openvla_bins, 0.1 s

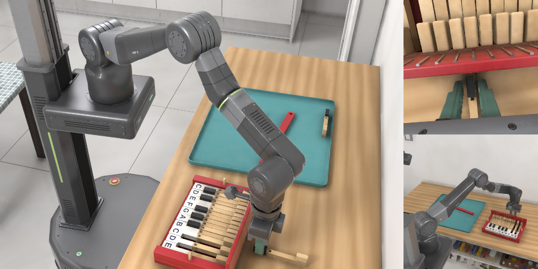R 145 269 1151, 0 78 63, 36 -59 72, 20. Base. Camera 965, -1 -78 -63

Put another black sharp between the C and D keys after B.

128 128 128 128 128 128 47 128 128 128
